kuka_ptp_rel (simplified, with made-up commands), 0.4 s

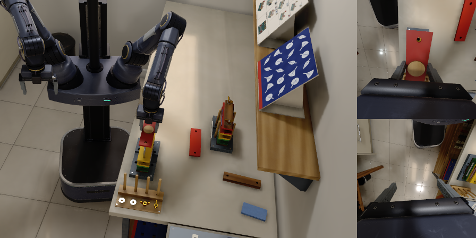R joints -9 6 6 96 -20 84 19, 392 -213 381, 0 0 -100, 0 100 0, 110. L joints 12 27 19 97 -33 63 6, 472 232 224, 0 0 -100, 27 96 0, 55. Torso joints 568. Base. Camera 1623 23 1535, -66 19 -72, 15 98 13

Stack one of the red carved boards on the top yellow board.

L: PTP_REL {A1 -0.03, A2 0.88, A3 -0.36, A4 0.39, A5 -0.53, A6 -1.19, A7 0.48}
L: GRIP(40.0)
